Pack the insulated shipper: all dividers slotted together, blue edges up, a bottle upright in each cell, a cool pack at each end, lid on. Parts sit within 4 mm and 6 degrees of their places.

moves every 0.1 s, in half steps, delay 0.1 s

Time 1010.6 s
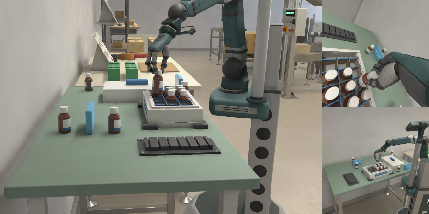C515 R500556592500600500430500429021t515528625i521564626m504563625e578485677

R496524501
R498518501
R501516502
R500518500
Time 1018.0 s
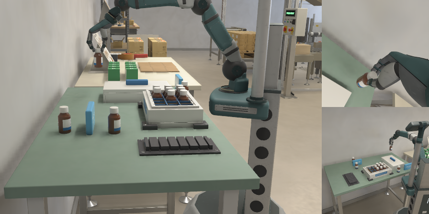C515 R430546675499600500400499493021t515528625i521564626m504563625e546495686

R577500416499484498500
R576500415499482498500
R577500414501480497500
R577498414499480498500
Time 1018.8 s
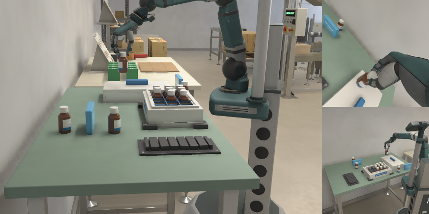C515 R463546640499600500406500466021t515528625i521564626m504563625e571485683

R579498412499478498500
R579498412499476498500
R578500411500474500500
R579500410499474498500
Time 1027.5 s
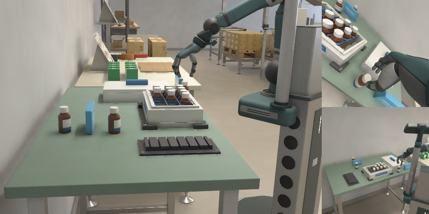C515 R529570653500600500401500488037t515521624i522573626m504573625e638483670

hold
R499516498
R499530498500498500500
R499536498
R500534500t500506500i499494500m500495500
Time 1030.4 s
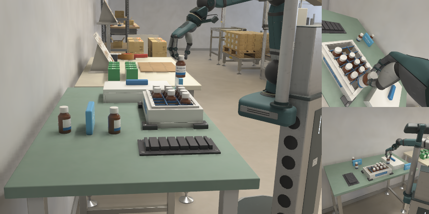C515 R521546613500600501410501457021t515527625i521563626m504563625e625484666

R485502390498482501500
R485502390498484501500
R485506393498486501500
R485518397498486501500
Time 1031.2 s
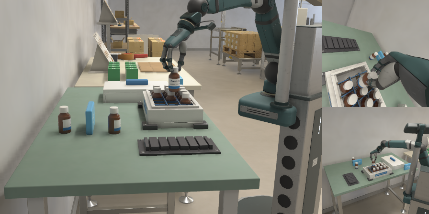C515 R514552572501600501421501439021t515527625i521563626m504563625e605492647

hold
hold
hold
hold
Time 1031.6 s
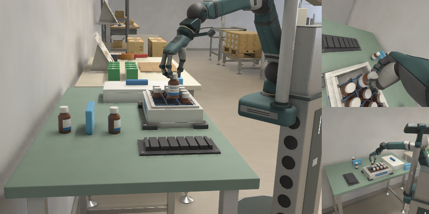C515 R514556571500600500421500439021t515527625i521563626m504563625e604493646

R499512498498502501500
R499524498496504501500
R500524500
R500520500
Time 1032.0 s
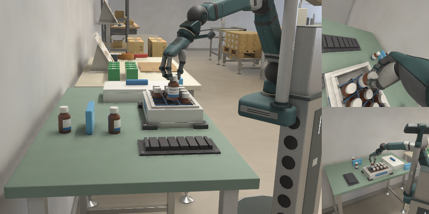C515 R514559570500600498420499440021t515527625i521563626m504563625e604493646

R500516500
R500520500
R501530502
R500540500
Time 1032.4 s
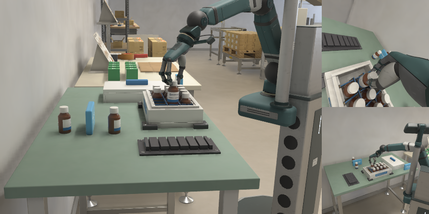C515 R514563570500600498420499440021t515527625i521563626m504563625e603493645

R500544500t501513497i499489497m501498499
R500538500
R501526502
R501512502t501510497i500492497
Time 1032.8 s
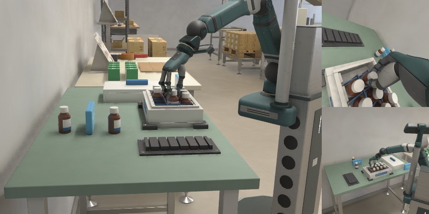C515 R514572570500600498420499440021t515527625i521563626m504563625e602494644

R500504500t500503499i500497499m500499500
R500502500t500499500i500501500m500501500
Rt500497500i500504500m500503500
Rt501496500i500505500m500505500
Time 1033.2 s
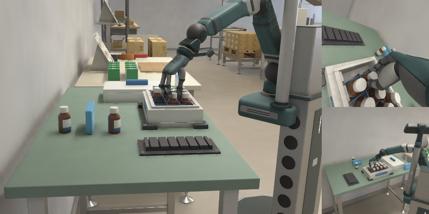C515 R514573570500600498420499440023t514526625i521563626m504564626e601495644

Rt501495500i500508500m500506500
Rt501499500i500505500m500504500
Rt500501500i500502500
Rt500502500
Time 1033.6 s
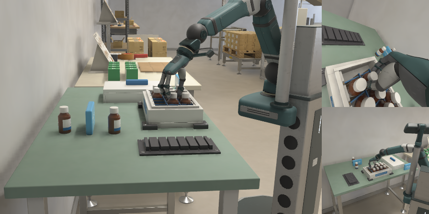C515 R514574570500600498420499440034t515521625i521571626m504570626e601495644

hold
hold
R498474504t500498500i500502500m500503500
R488452510500502500500
R460458534500508500500
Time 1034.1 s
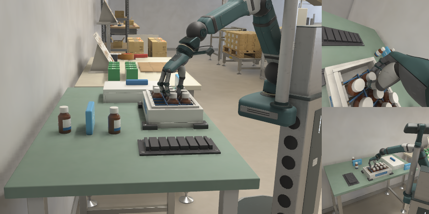C515 R513570571500600498420499440034t515522625i521572626m504572626e602494644

R429482556500514500500
R413496569500518500500
R411500573500518500500
R414502573502518499500
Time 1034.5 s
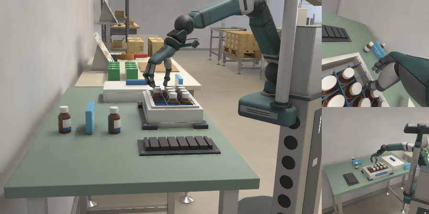C515 R499566582500600498414499449037t515521625i521572626m504573626e597496646

R413504571502516499500
R413504571501516502500
R412504574501516502500
R412506574501516502500
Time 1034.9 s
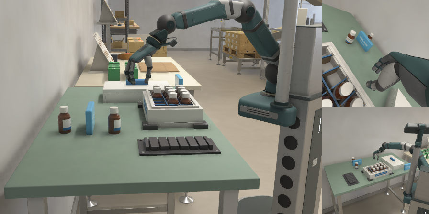C515 R478567599500600499408500462037t515521625i521572626m504573626e584504648

R416510569500514500500
R432514557501510502500
R450514545501508502500
R474508526
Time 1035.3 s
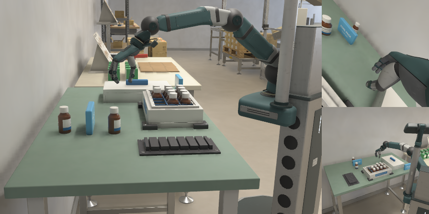C515 R464569610500600500405500469037t515521625i521572626m504573626e576511650

hold
R499500503
hold
hold
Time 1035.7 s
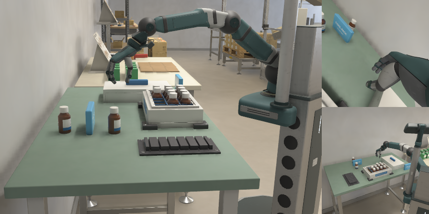C515 R462570612500600500405500470037t515521625i521572626m504573626e573513651

hold
R499498503 B499500504
B497500515
B494500531
R502500496 B491500547
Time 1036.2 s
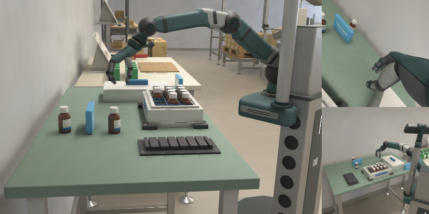C515 R463570610500600500405500469037t515521625i521572626m504573626e574513650

R502500496 B489499560
R502500496 B487499570
B486499575
B485499578
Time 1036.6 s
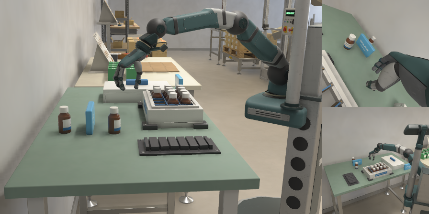C515 R476570579500600500411500455037t515521625i521572626m504573626e579513636

B485499576
B486499571
B488499561
B490499547
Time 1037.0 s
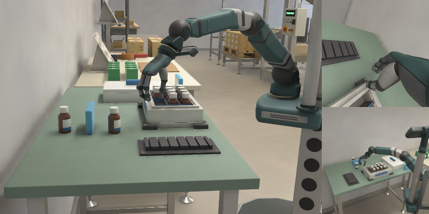C515 R501570542500600500422500438037t515521625i521572626m504573626e590513619

R499498503 B493499530
R499498503 B498500514
R498500504 B506500504
B518500500
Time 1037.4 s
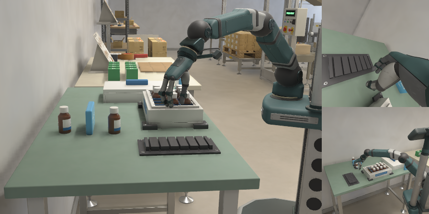C515 R515570527500600500429500430037t515521625i521572626m504573626e596513612

B532499499
B544499498
B553499502
B560499506
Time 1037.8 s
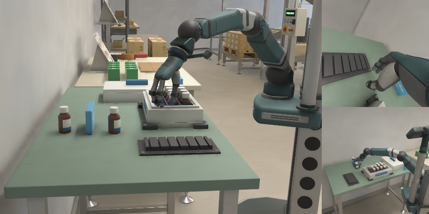C515 R505570528500600500430500429037t515521625i521572626m504573626e585513614

B562499507
B562499508
B557499509
B550499509
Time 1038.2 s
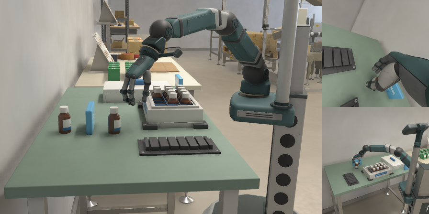C515 R480570533500600500431500427037t515521625i521572626m504573626e555513622

B540499508
B529499507
B515499505
hold
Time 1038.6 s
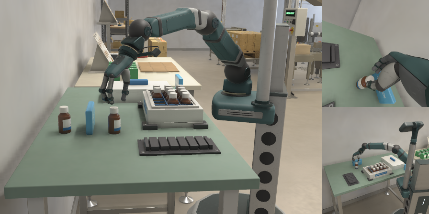C515 R468570535500600500433500426037t515521625i521572626m504573626e545513624

hold
hold
hold
B500500500
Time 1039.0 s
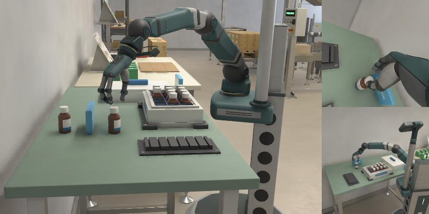C515 R468570534500600500433500426037t515521625i521572626m504573626e544513624

hold
hold
R496514508
R492526513500502500500
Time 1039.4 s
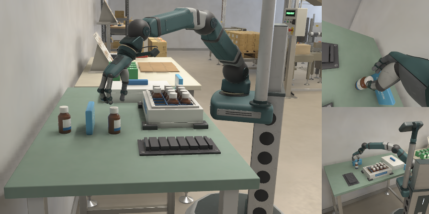C515 R468570534500600500433500426037t515521625i521572626m504573626e544513624

R492532510
R498532504t500506500i500492500m500494500
R501524502
R500514500t500506500i500492500m500494500
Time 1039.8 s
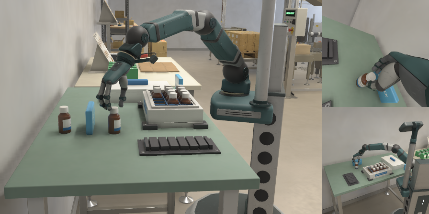C515 R466576536500600500432500427034t515522625i521571626m504572626e543513624

R500506500t500505500i500492499m500494500
Rt500505500i500497499m500494500
Rt500501499i500497499m500499499
Rt500506498i500495499m500499499
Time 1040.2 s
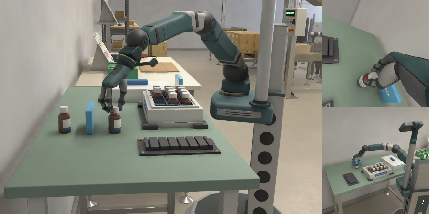C515 R467578536500600500432500426022t515527625i521563626m504564626e543513624

Rt501511497i499492498m500498498
Rt501512497i499491498m500497499
R500496500m500496499
R499474503i500491497
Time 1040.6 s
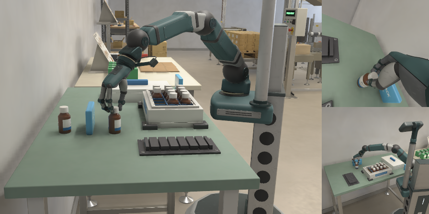C515 R467578536500600500432500426021t515528624i521562626m504565625e543513624

R503450505t501512497
R515426519
R529418536
R542428556500502500500t502513497
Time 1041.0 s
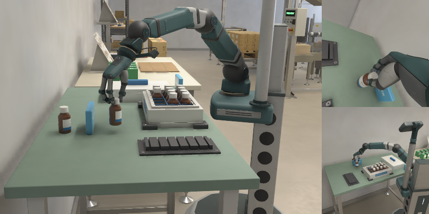C515 R469567539500600500432500427020t515528624i522562626m504564625e547507629

R554448572
R562466579
R564480583502502499500
R565492584
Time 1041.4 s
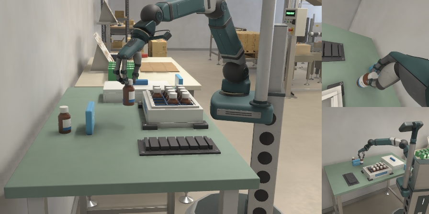C515 R479557552499600500431499427020t515528624i522562626m504564625e557496639

R566498586502502499500
R566500586502504499500
R562500584
R552500569502502499500
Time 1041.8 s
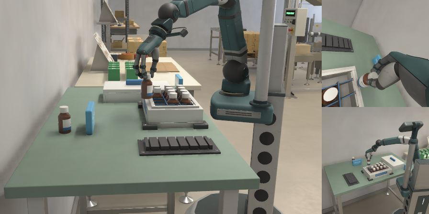C515 R493556570499600499430499428020t515528624i522562626m504564625e571486655

R538500551502502499500
R520500527
hold
hold
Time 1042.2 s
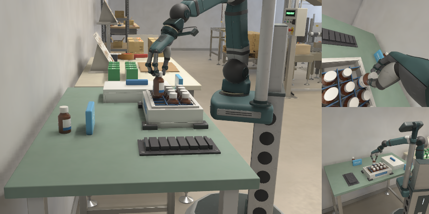C515 R501556581499600499429499429020t515528624i522562626m504564625e580484665

hold
hold
R502512499501498502500
R501522497502496503500
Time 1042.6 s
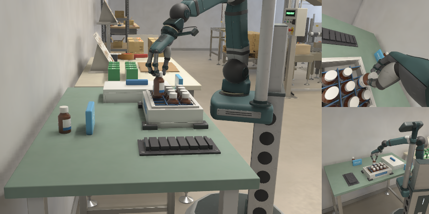C515 R501556581500600500429500429020t515528624i522562626m504564625e580484665

R501524497501496502500
R502520499
R500518500
R500518500
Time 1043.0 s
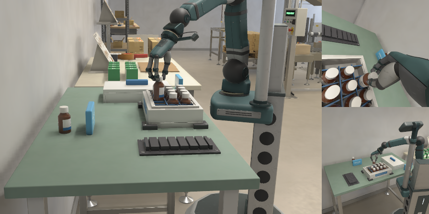C515 R502561580499600501431499428020t515528624i522562626m504564625e579484664

R500530500
R500540500
R500542500
R501540502
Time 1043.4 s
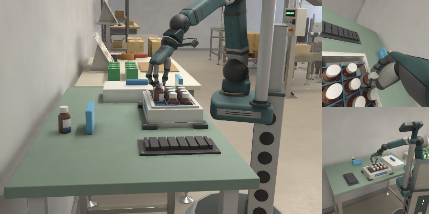C515 R501567580499600501431499428020t515528624i522562626m504564625e578484662

R501526502
R500514500t501509498i499494498
Rt500503499i500498499m500499499
Rt500499500i500501500m500501500
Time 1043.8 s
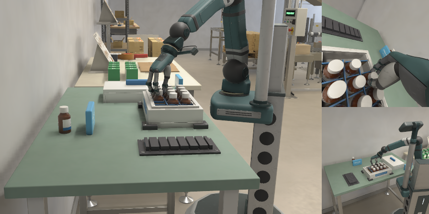C515 R502573580499600501431499428020t515528624i522562626m504564625e576485661

Rt500497500i500503500m500503500
Rt500495500i500505500m500505500
Rt500495500i500508500m500505500
Rt500499500i500505500m500503500
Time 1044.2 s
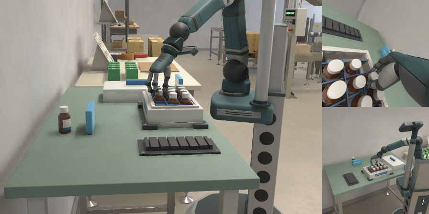C515 R502573580499600501431499428031t515523624i522568626m504569625e576485661

Ri499502500
hold
hold
R496474505t500498500i500503500m500502500
R489452517500504500500
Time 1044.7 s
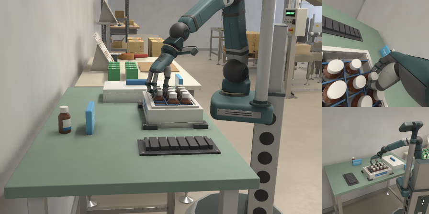C515 R502573580499600501431500428032t515523624i521570626m504570625e576485661

R470460546500512500500
R447480576500522500500
R435494590500526500500t500499500
R433498594500526500500
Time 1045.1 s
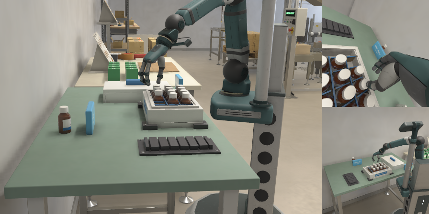C515 R494566591499600500423499436036t515522624i521573626m504572625e579484665

R432500597500526500500
R430502598502526499500
R432502600502526499500
R432502600500526500500
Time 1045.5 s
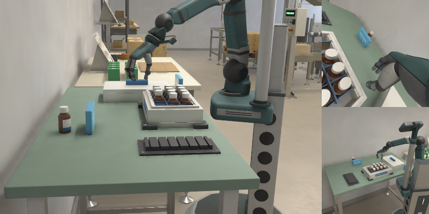C515 R480566611500600501412500452037t515521624i521573626m504572625e578484667

R432502600501526502500
R432502600500526500500
R432502600500526500500
R432502600501524502500
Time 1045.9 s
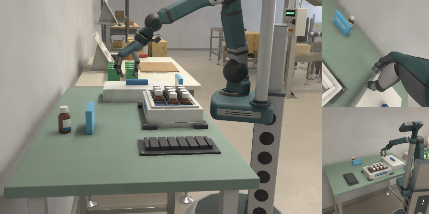C515 R466566630500600500405500470037t515521624i521573626m504572625e573485667

R432502600501522502500
R433502602501522502500
R433502602500522500500
R434502600500522500500
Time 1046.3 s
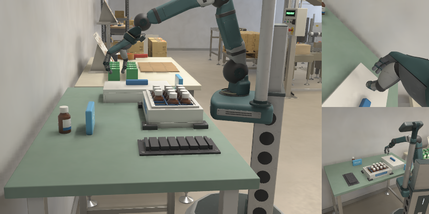C515 R452566650500600500401500486037t515521624i521573626m504572625e565486668

R433502599501520502500
R433502599501518502500
R434502600501518502500
R434504600501518502500
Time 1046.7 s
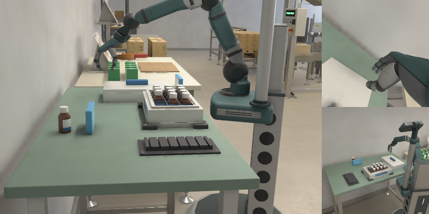C515 R436567672500600500400500502037t515521624i521573626m504572625e551491673

R435504598500518500500
R435502598500516500500
R435502598501516502500
R435504598501514502500
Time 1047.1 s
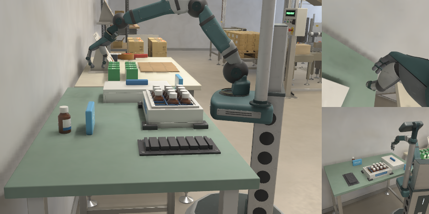C515 R424567690501600500401501513037t515521624i521573626m504572625e541497677

R435506595501514502500
R438508591501512502500
R448512577501510502500
R462514558501508502500
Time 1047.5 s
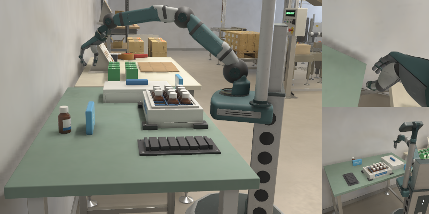C515 R411568709501600500403501523037t515521624i521573626m504572625e527510685

R480510532
hold
hold
hold
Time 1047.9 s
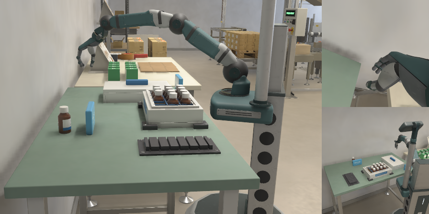C515 R407570715500600500403500525037t515521624i521573626m504572625e521517689

hold
B496500497
B488500492
B479500486
